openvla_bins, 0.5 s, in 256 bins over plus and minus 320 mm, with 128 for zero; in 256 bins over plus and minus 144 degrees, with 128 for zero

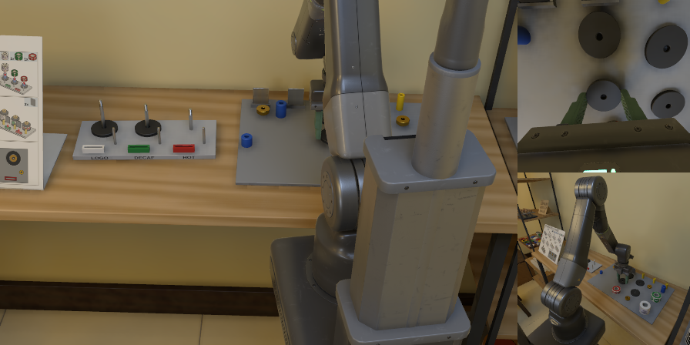R 161 -86 1624, -1 78 62, 100 -1 3, 55. Base. Camera 975, 1 -78 -62

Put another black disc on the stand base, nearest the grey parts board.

94 108 117 128 128 128 105 128 128 128
